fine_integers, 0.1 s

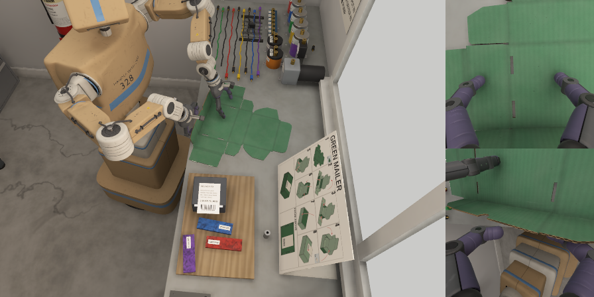R 394 -67 51, 13 53 -84, 4 -85 -53, 56, tips 0 -30 130, 0 43 132. L 491 79 17, 40 1 -92, 1 -100 0, 101, tips 0 58 145, 0 -59 145. Base. Camera 738 -817 1101, -15 52 -84, 95 30 2
39380,-6743,5107,-25801,-44,-1835,5600,0,-2954,13035,0,4306,13223,49149,7863,1719,-30698,-196,-6426,10086,0,5830,14492,0,-5916,14530,0,0,0

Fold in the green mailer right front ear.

38061,-7139,4934,-25467,-90,-1535,4727,0,-2980,13064,0,3237,13124,48964,7984,447,-30650,-88,-6182,8573,0,5720,14605,0,-5618,14643,-5,4,-5
